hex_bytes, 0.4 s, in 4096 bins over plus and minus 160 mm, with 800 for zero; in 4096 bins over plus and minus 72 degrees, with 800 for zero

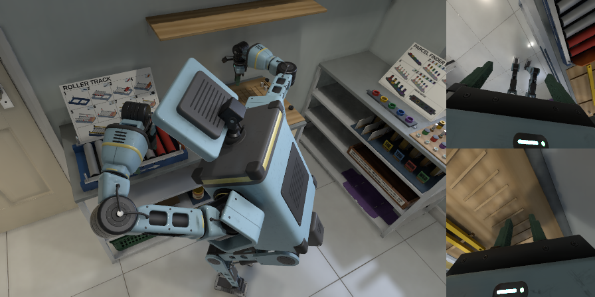R 155 1034 1436, 1 100 0, -12 0 99, 34. L -216 814 653, 0 100 0, 32 0 95, 110. Base. Camera 1880, 5 75 66, 100 -7 0

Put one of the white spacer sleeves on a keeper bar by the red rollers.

3B2967805800800800B02800800800800800800000800800800
